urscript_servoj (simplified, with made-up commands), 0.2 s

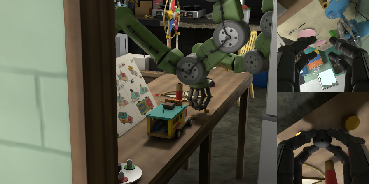R joints 10 -15 29 81 39 -116 -48, 415 -257 40, 0 0 -100, 24 97 0, 18, tips 18 -19 146, 18 16 146, -18 13 146, -18 -16 146. L joints 16 -18 52 94 149 100 27, 574 339 323, 68 20 -71, 13 91 38, 25, tips 18 20 147, 18 -21 147, -18 -20 146, -18 20 147. Torso joints 835. Base. Camera -640 1465 677, 61 -74 -27, -77 -63 -1
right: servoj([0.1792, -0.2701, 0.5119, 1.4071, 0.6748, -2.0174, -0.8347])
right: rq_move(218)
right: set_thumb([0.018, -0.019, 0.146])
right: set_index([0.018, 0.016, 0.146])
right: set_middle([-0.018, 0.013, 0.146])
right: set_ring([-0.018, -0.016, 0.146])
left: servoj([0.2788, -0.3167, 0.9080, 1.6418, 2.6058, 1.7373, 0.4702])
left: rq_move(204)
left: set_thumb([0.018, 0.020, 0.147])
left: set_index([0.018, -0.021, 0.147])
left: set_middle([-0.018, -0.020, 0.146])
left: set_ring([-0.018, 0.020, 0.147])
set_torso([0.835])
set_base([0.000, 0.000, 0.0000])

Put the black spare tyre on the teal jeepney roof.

right: servoj([0.1785, -0.2862, 0.5481, 1.4233, 0.7071, -2.0761, -0.8014])
right: rq_move(248)
right: set_thumb([0.018, -0.013, 0.145])
right: set_index([0.018, 0.007, 0.143])
right: set_middle([-0.018, 0.005, 0.143])
right: set_ring([-0.018, -0.007, 0.143])
left: set_thumb([0.018, 0.021, 0.146])
set_base([0.000, 0.000, -0.0001])
